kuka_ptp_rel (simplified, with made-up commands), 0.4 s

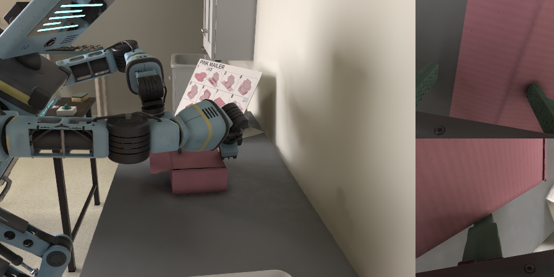R joints 122 10 -89 43 123 -66 24, 697 -2 70, 3 65 -76, -3 76 64, 0. L joints 140 14 -102 99 97 -79 -7, 499 4 84, 12 0 -99, 99 -1 12, 110. Torso joints 281. Base. Camera 452 -1083 538, 17 92 -35, 99 -17 2

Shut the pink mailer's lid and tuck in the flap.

R: PTP_REL {A1 0.10, A2 0.03, A3 0.01, A4 0.05, A5 0.01, A6 -0.04, A7 0.06}
L: PTP_REL {A1 1.41, A2 -0.04, A3 -2.45, A4 5.24, A5 -7.40, A6 2.86, A7 6.51}
